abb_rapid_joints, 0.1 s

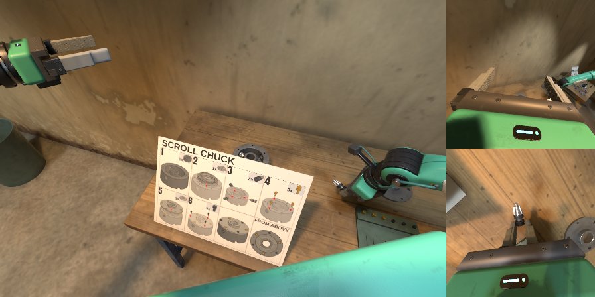R joints 44 96 -79 127 -119 47 10, 377 -469 92, 26 4 -97, 52 -85 11, 19. L joints 52 54 -31 119 -77 39 -10, 577 149 508, 44 -90 -7, -89 -44 14, 110. Torso joints 724. Base. Camera 130 -16 691, 63 -12 -76, -19 -98 0
T_ROB_R: MoveAbsJ [44.4,96.4,-79.2,127.5,-118.9,47.3,10.1], vmax, fine, tool0;
T_ROB_R: g_MoveTo 18.5;
T_ROB_L: MoveAbsJ [51.6,53.8,-30.5,119.0,-77.3,39.0,-9.5], vmax, fine, tool0;
T_ROB_L: g_MoveTo 110.0;
Set_torso [723.7];
Set_base [0.0,0.0,0.0];

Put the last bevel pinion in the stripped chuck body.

T_ROB_R: MoveAbsJ [45.1,91.7,-77.0,126.1,-121.2,49.1,3.8], vmax, fine, tool0;
T_ROB_R: g_MoveTo 0.0;
